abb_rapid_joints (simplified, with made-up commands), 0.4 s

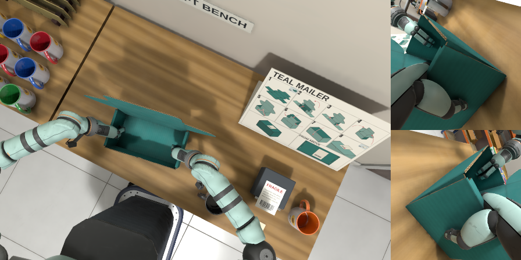R joints 54 53 -59 99 96 -54 -33, 492 -116 57, 26 0 -97, 0 100 0, 3, tips 12 32 103, 17 48 104, 3 48 104. L joints 45 51 -46 100 96 -65 -34, 492 144 55, 26 2 -97, -1 100 2, 3, tips 12 -31 104, 18 -47 104, 0 -47 105. Torso joints 248. Base. Camera 478 -181 1090, 10 4 -99, 31 -95 -1
T_ROB_R: MoveAbsJ [54.0,52.6,-58.9,99.4,95.8,-54.2,-33.1], v10, fine, tool0;
T_ROB_R: g_MoveTo 3.2;
T_ROB_R: Set_thumb [12.1,32.0,103.3];
T_ROB_R: Set_index [17.1,47.5,103.8];
T_ROB_R: Set_middle [3.5,48.1,103.8];
T_ROB_L: MoveAbsJ [44.7,50.6,-45.8,99.5,95.6,-64.8,-34.0], v10, fine, tool0;
T_ROB_L: g_MoveTo 3.2;
T_ROB_L: Set_thumb [11.7,-31.0,103.8];
T_ROB_L: Set_index [17.6,-46.6,104.5];
T_ROB_L: Set_middle [0.2,-47.0,104.6];
Set_torso [248.0];
Set_base [0.0,0.0,0.0];

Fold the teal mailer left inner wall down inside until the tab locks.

T_ROB_R: MoveAbsJ [54.2,53.2,-58.5,99.9,96.8,-54.5,-33.2], v20, fine, tool0;
T_ROB_R: g_MoveTo 6.0;
T_ROB_R: Set_thumb [12.1,31.0,103.3];
T_ROB_R: Set_index [17.3,48.7,103.9];
T_ROB_R: Set_middle [3.7,49.2,103.8];
T_ROB_L: MoveAbsJ [44.5,51.4,-44.8,100.3,97.3,-64.5,-35.1], v30, fine, tool0;
T_ROB_L: g_MoveTo 6.6;
T_ROB_L: Set_thumb [11.6,-28.8,104.2];
T_ROB_L: Set_index [17.1,-49.0,104.6];
T_ROB_L: Set_middle [0.3,-49.4,104.9];
Set_base [0.0,0.1,0.0];
